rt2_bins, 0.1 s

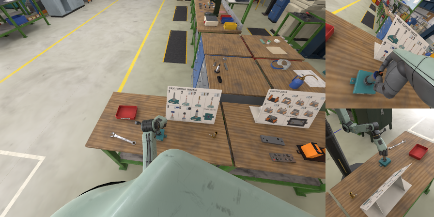R 301 -447 122, 0 0 -100, -1 -100 0, 5, tips 22 37 128, 24 71 131, 8 53 78, -13 50 69. Base. Head -62 52. Camera 64 -66 926, 29 -54 -79, -88 -47 0

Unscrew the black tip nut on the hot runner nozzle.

0 128 128 127 127 128 152 255 128 128 128 128 128 128 128 129 127 128 128 128 128 128 128 128 128
